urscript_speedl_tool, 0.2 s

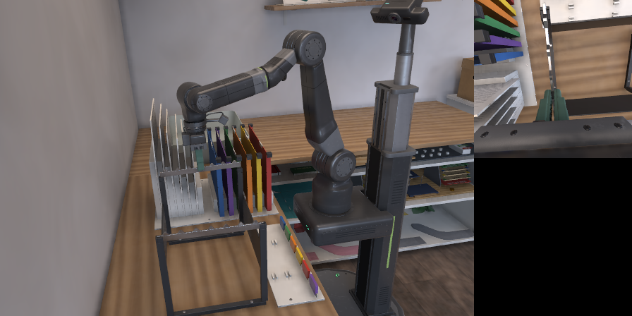R -138 496 1104, 3 100 0, 16 0 -99, 4. Base. Camera 766, -2 40 92, 100 5 0

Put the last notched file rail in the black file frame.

speedl(in_tool([-0.014, -0.003, 0.007, 0.00, 0.00, 0.00]), a=5)
rq_move(255)
set_base([0.000, 0.000, 0.00])
